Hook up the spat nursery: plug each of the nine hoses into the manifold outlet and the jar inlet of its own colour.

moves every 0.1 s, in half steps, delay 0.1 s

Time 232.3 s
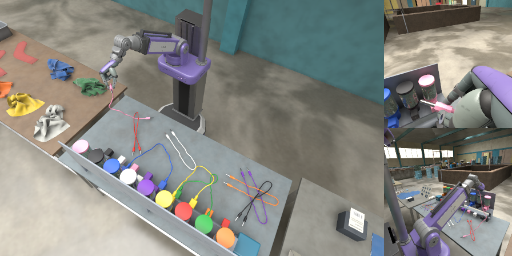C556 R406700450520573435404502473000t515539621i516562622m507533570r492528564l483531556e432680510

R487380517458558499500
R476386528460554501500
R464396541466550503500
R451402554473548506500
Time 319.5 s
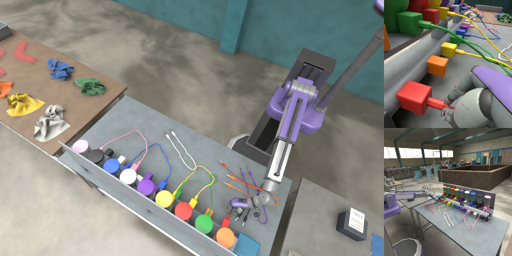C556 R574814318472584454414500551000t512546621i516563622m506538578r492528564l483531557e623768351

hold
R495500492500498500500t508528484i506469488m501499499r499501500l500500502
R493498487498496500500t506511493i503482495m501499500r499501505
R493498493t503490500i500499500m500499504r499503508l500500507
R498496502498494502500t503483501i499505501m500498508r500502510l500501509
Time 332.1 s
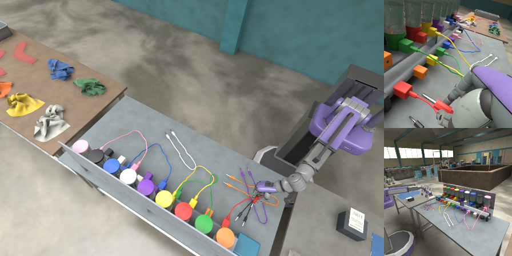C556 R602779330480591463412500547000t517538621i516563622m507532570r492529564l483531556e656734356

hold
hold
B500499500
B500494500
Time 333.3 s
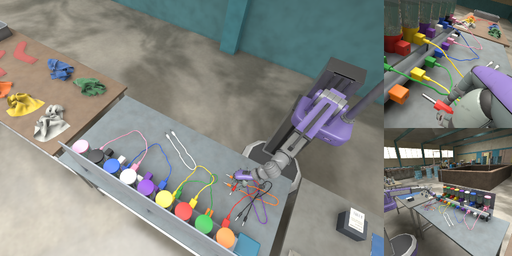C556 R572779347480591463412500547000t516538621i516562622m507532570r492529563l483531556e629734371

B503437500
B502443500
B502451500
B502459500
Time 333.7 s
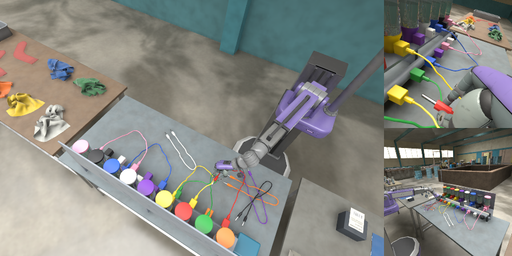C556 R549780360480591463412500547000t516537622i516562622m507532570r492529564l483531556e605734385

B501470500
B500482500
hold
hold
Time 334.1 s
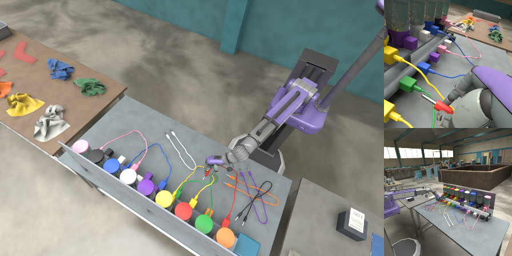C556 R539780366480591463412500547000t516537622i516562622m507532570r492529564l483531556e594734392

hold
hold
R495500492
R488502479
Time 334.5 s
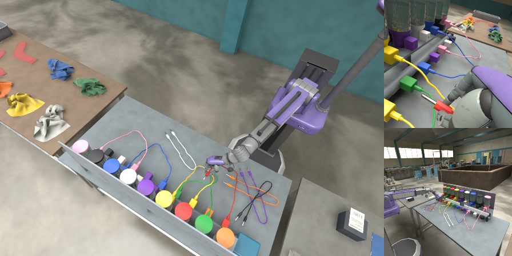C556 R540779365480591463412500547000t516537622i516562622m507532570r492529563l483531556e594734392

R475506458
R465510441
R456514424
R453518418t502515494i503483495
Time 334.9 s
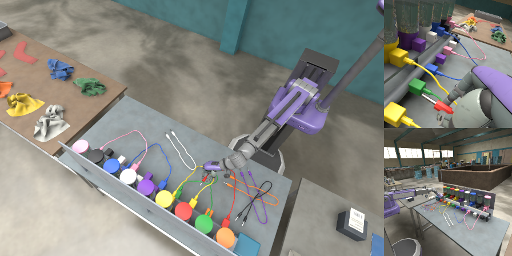C556 R534781356480591463412500547000t516537622i516562622m507532570r492529564l483531556e589735384

R454522420t502518492i503480493
R462522431t503522490i504476492
R470522447t504525488i505473490
R479520462t504528485i506470487
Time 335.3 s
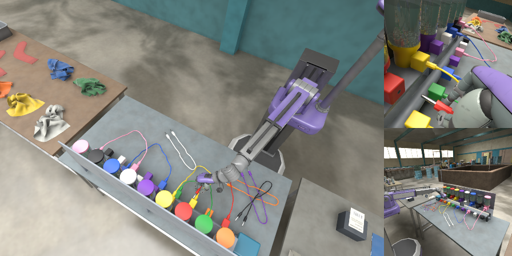C556 R525786340480591463412500547000t516538622i516562622m507532570r492529564l483531556e579739369

R486514477t503521490i504478492
R491508485t501513495i502487496
hold
R500500500t503513495i497486495
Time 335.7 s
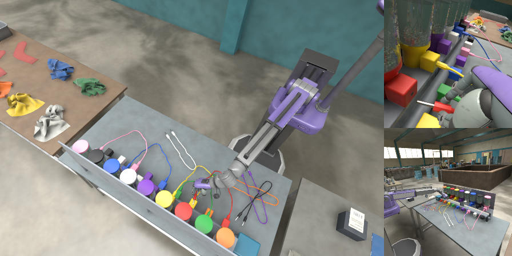C556 R522789335480591463412500547000t514538621i519562622m507532570r492529564l483531556e576742363

Rt505513495i501486496
hold
hold
Rt501513495
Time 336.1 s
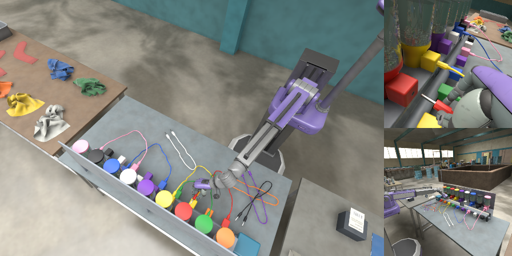C556 R522789335480591463412500547000t517537622i517562622m507532570r492529564l483531556e576743362

hold
hold
hold
hold
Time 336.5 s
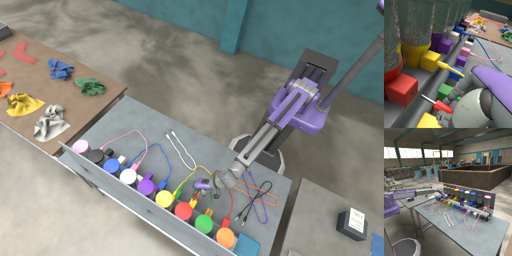C556 R522789335480591463412500547000t516537622i517562622m507532570r492529564l483531556e576743362

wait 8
R498496500502498498500
R496496498506496499500
R496496496506494497500
R497496494506494497500
R497496494506494499500
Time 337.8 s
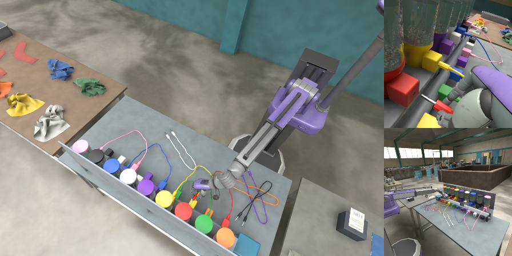C556 R522789335482592465411500545000t516537622i517562622m507532570r492529564l483531556e574742361

R495496494504496498500
R495496494
R493496491
R493498489
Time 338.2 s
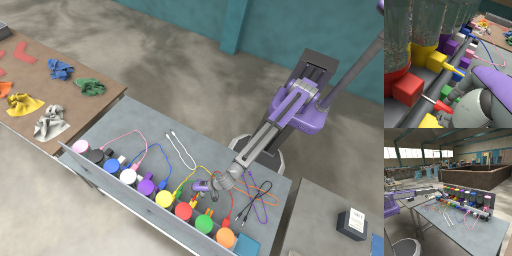C556 R521789333485593467410500543000t516537622i517562622m507532570r492529564l483531556e572741359

R495498490
R497498494
hold
hold
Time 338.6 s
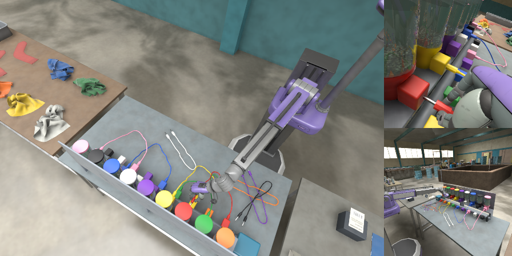C556 R520789331485593467410500543000t516537622i517562622m507532570r492529564l483531556e571741357

hold
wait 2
Rt503513495
R500496500t503515494i502483495
R498496496500502500500t503516494
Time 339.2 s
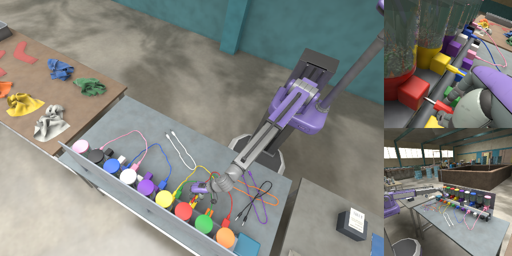C556 R520789331485593467410500543000t516537622i517562622m507532570r492529564l483531556e571741357

R497496492500506500500i502482495
R495498488500512500500t503516493
R495498488500514500500t504519492i503481494
R497498486500514500500t506525489i504478492
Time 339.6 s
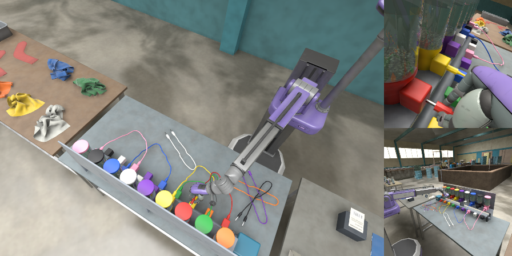C556 R519789329483593468412500548000t515536622i516560622m507532570r492529564l483531556e570741354

R499498486500514500500t507529485i505474489
R499498488500512500500t507532483i505469486
R499498490t508534480i506465483
R499498494500498502500t510536477i508461480
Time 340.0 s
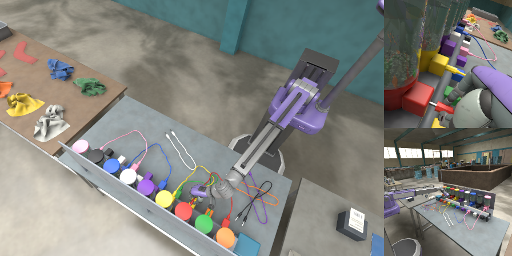C556 R518789328480593470417500555000t513538621i516561622m507532570r492529564l483531556e570741349

R498498498500490502500
R500498504500484500500
R501498506498486500500
R502498504498490500500
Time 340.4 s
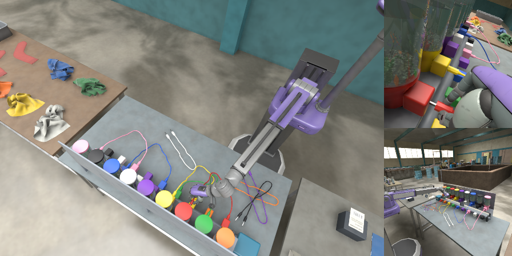C556 R518789328482593469413500550000t515538621i516561622m507532570r492529564l483531556e570741351

R502498504500496500500t507530484i506468486
Rt506522490i504476491m500500499r500500498l500500499
Rt505515494i503483495
Rt504513495i502486496l501500500
R500498500498500500500t502509497i500491498r500500499l501500501
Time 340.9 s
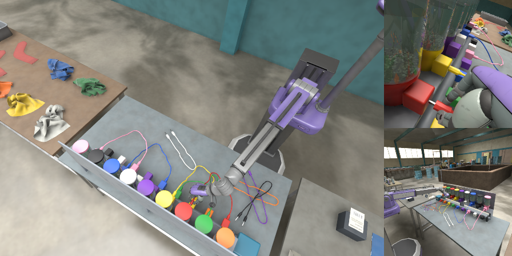C556 R518789328483593469412500547000t517537622i517562622m507532569r492528563l483531555e570741353

Rt501507498i499495499
R502498502t500505498i499497499m500500501r500501500l501500502
R502498504t501504499i500499500m500501503r499501501l501500504
R503500510498500502500t501503499i499500500m500501506r499501503l501500505
R507500517492502503500i500499500m500501506r499501504l500500506
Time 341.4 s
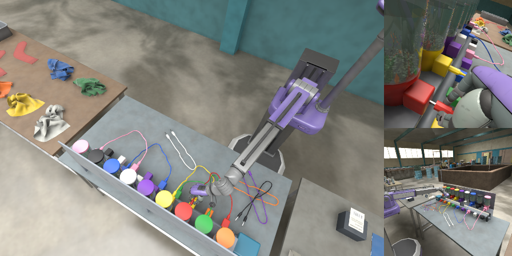C556 R518789328483593468412500547000t516537622i516563622m507532570r492529564l483531556e570741353

R508502523485502507500t500503499m500501505l500500505
R508502525481502510500t498505499i500496499r500500502l500500504
R508504523479504512500m500500502
R506504519479504512500m500500502r500500501l501500503
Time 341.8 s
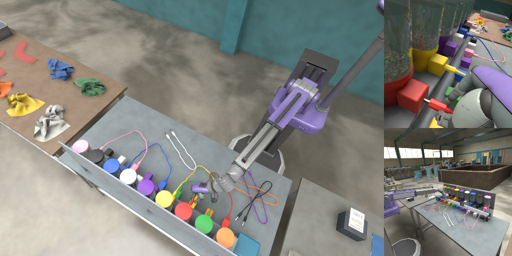C556 R520789331478589461412500548000t517536622i516563622m507534576r492530569l483531561e573743359

R503502512485502509500i500499500m500500502
Ri500501501m500501503r500500501l501501503
Rr500500501
R500498502498500500500t500504499m500501503
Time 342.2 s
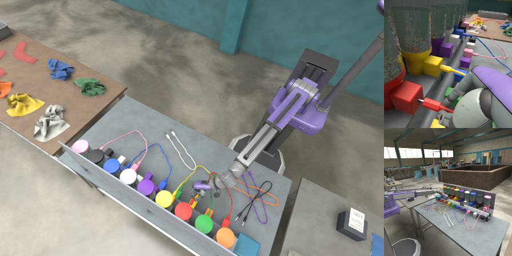C556 R520790333472583452413500549000t515539622i516561622m507534578r492530571l483531564e577747364

Ri500499500l500500502
Rm500500502r499500500l500500502
Rt500504499
Rm500500502
Rr500501500
Ri500499500
R500498500t501508497i501495499l501501502
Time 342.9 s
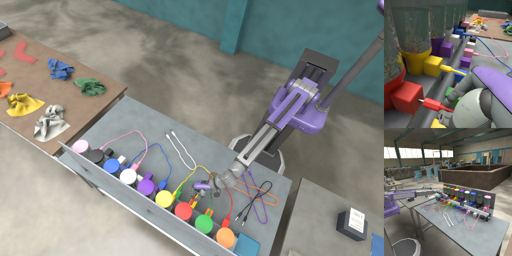C556 R520790333473583452413500549000t515539622i516560622m507534581r491531574l482531566e577747364

R498498496502500500500t502518493i502486496m500499500r500499498l501500500
R497498492502500498500t503527487i504476491m500499497r500499496l501500497
R495498488t504529485i505474489m500499496
R497498486t505531484i505473488m500499496r500499496l501500496
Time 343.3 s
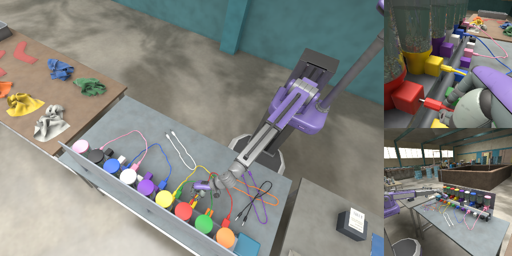C556 R520790332473584453413500550000t514541622i517558621m506534579r492530572l483531564e576747363

R498498482m500499496r500499496l501500496
R498500480m500499496r500499496l501500496
R498500478i505472488m501499496r500499496l501500497
R496502476m501499496r500500496l501500498
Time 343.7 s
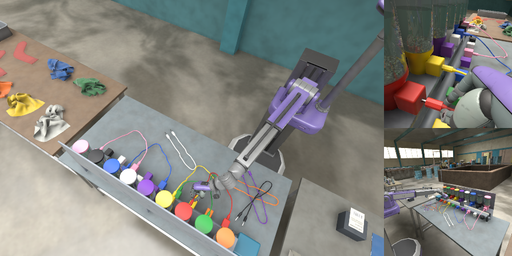C556 R520790331473584453413500550000t513543621i516559622m506535577r492529568l483531559e576747362

R496502478
R496500480m500499496r500500497l500500499
R494500481
R492500481
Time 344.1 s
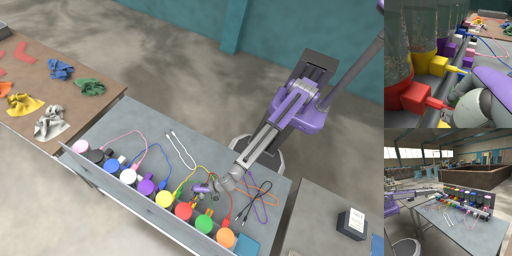C556 R519790329473584453414500550000t513544621i516560622m507535575r492529565l483531557e575747360

R490498479
R490496477
Rm500499497r500500498
R492498475
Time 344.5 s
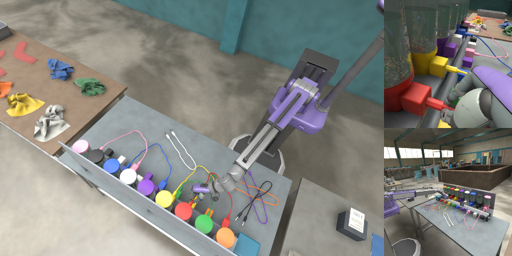C556 R519790329473584454414500551000t512544621i516560622m506535574r492529564l483531557e575747359

hold
hold
R497500490500498500500t507526485i505471488m501499499r500500499
R495498486498496502500t505515492i503481494m500500502r500500503l501499504
R495498490t503496499i500497500m500500508r499501506l500500509
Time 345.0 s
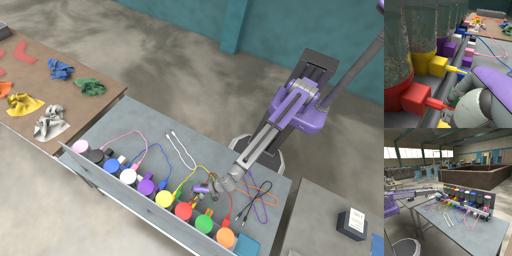C556 R519790329473585454414501551000t512544621i516560622m507534572r492528564l483531557e575746359

R500496498t503485501i499506501m500502513r499503512l500501510
R503488508t503484501i499508501m500502511
R510480519i499508501r500502506l500501504
R520468526t500495500m500501503l500501502
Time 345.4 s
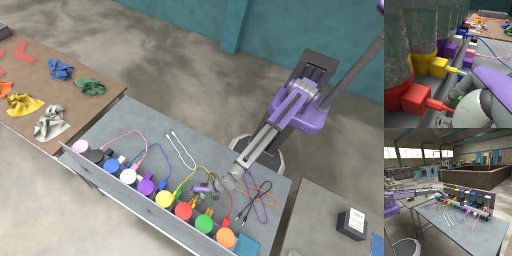C556 R519789330473584453413500550006t515530622i515566623m507536585r492531576l482531567e575746360

R532460525500500500500t500499500i500501500l500501504
R553462512500502500500t500501500i500499500
R574472500500504500500
R597484486498506500500i500499500
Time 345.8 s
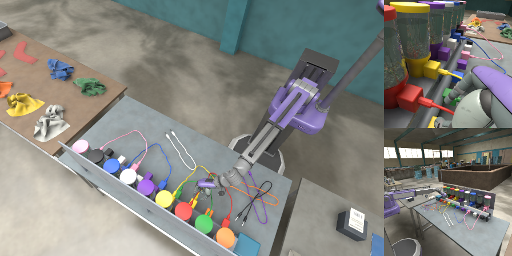C556 R527782333473584453414500550010t515527622i515568623m507536587r492532578l482532570e581740364

R612494477498506498500
R621498474498506498500
R623498472498506498500
R623498472498506498500
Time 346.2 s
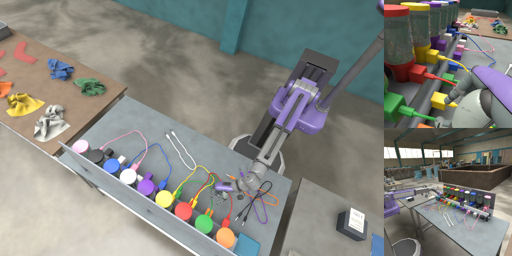C556 R549781328471583453416501554009t515528622i515567623m507536587r492532578l482532570e600739361

R623500470500506498500
R623500472500506498500
R623500472498506498500
R623504472498506498500
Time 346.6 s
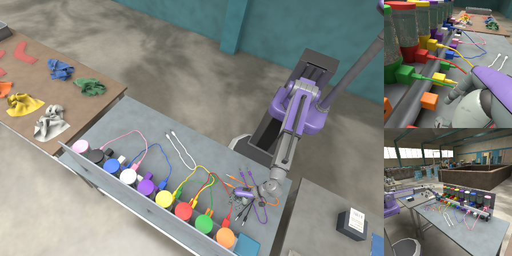C556 R574781322470583454418502558009t515528622i515567623m507536587r492532578l482532570e622739355

R623508470498506498500
R623512470498506498500
R621514472498506498500
R621512472498506498500
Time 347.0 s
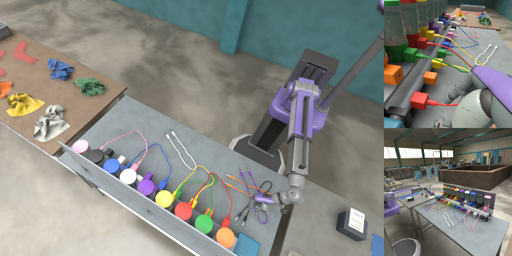C556 R598783315468583454421504561009t515528622i515567623m507536587r492532578l482532570e643740349

R621510470498506496500
R623508470498506496500
R623508470498506498500
R623506470498506498500
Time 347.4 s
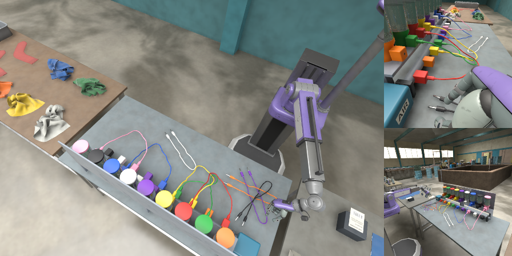C556 R622785309467583455424505565009t515528622i515567623m507536587r492532578l482532570e663741342

R621504472498506498500
R613504473498506498500
R600504476498506498500
R574502482
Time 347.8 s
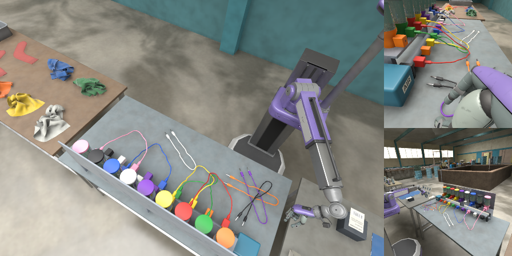C556 R646786303465582455427506568009t515528622i515567623m507536587r492532578l482532570e683743335

R547500490500502498500
R520500496
hold
R500498502
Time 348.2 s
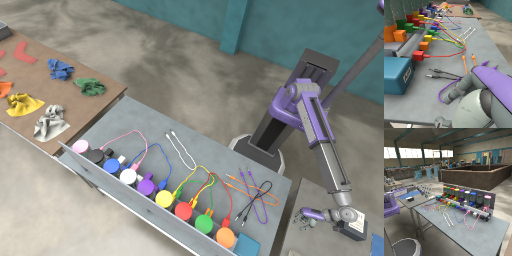C556 R654787301465583456428507569009t515528622i515567623m507536587r492532578l482532570e692743331

hold
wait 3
R500498502 B501493500
B502482500
B503469500
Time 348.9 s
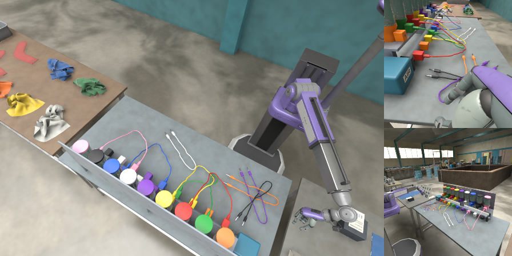C556 R653787301465583456428507569009t515528622i515567623m507536587r492532578l482532570e691743332

B505457500
B506447500
B507441499
B508438499
